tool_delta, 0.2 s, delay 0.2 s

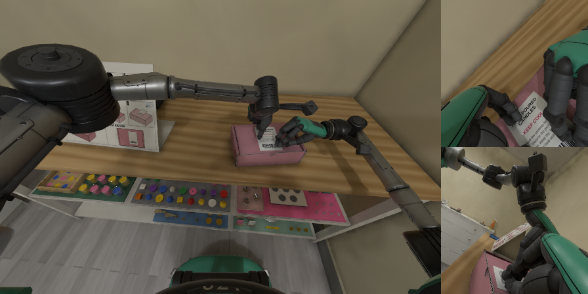R 199 359 335, -75 66 -8, -66 -74 12, 0, tips 15 42 123, 24 49 125, 6 50 125, -10 41 60, -21 40 55. L 143 357 394, 1 100 2, -26 2 -96, 34, tips 16 -21 125, 23 -69 125, 6 -71 125, -10 -41 62, -21 -40 56. Base. Head 0 41. Camera 442, 0 75 66, 100 0 0

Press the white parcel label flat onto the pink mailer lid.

R460505499500500500500t499502499i501502500m500499499r500500500l501500499 L498498505500500500499t499498499i500498500m500499500r500500502l500501501 B500500500 E499500
